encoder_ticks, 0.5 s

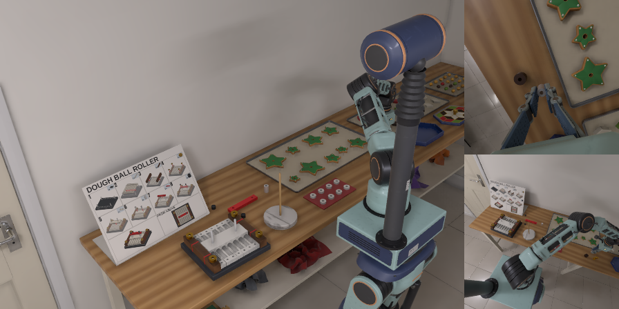R joints 33 68 -42 62 44 64 23, 417 -517 64, 1 -1 -100, 99 -14 1, 18. Torso joints 449. Base. Camera -659 1147 1210, 68 -52 -52, -64 -77 -6
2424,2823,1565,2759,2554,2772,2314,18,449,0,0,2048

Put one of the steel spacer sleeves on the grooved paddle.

2218,2644,1510,3030,2531,2727,2331,8,449,0,0,2048
